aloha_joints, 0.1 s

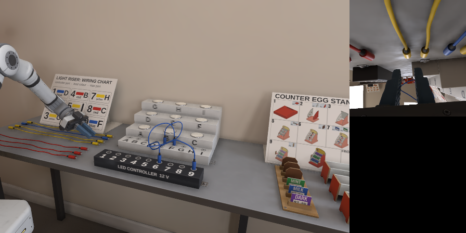R joints -89 41 89 -53 83 -46, 244 533 49, 79 -30 -54, 36 93 0, 19. Torso joints 314. Base. Camera 584 -418 427, 4 96 -29, 100 -3 3
[-1.557, 0.724, 1.550, -0.924, 1.447, -0.802, 0.17, 0.314, 0.000, 0.000, 0.000]

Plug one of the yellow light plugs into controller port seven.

[-1.549, 0.728, 1.555, -0.930, 1.436, -0.798, 0.17, 0.314, 0.000, 0.000, 0.000]
